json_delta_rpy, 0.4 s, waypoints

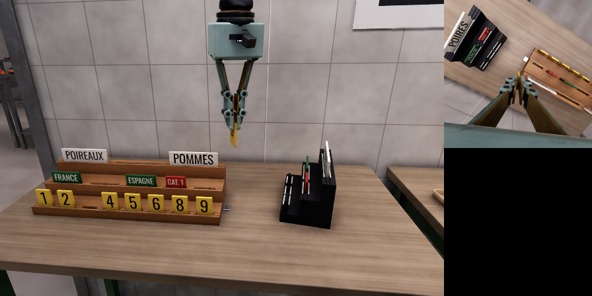R 649 228 230, 0 2 -100, -8 100 2, 5. Base. Camera -74 387 455, 91 -16 -38, -18 -98 -2

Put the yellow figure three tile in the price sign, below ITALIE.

{"arm": {"position": {"x": 6.5, "y": -139.6, "z": -24.5}, "rotation": {"roll": -1.4, "pitch": 0.0, "yaw": -24.2}, "grip": 0.00}}
